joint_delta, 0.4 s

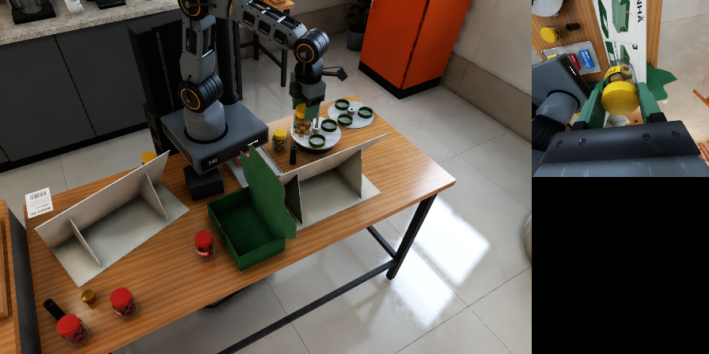R joints -23 2 103 -1 75 120, 411 148 1216, 0 -1 -100, 99 -12 0, 51. Torso joints 580. Base. Camera 1053 -457 1864, -55 41 -73, 59 81 0

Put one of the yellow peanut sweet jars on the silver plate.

R333527493504479578490 B500500500
